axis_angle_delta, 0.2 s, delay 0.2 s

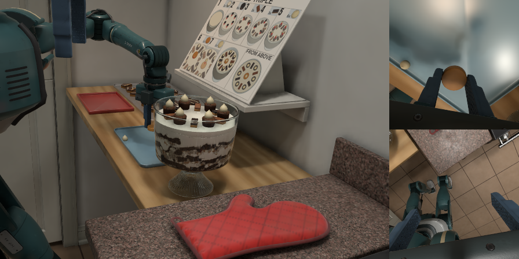R 280 -281 395, 0 1 -100, 0 -100 -1, 110. L 410 256 72, 0 0 -100, 77 -64 0, 36. Camera 391 -877 487, 12 93 -35, 99 -10 7

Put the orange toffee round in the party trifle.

right position: 0.0 0.0 0.0
left position: 0.9 -3.1 8.5; rotation: 0.65 0.50 -0.57 0.1; gripper: 3.3
